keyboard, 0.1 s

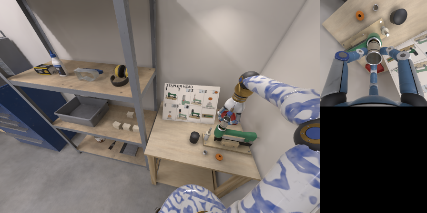R 379 493 436, 0 100 0, -31 0 95, 34, tips 0 -24 146, 22 12 146, -21 13 146. Head 18 42. Camera 733, 0 67 74, 100 0 0

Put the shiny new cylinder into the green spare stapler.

> a1 f5 x15
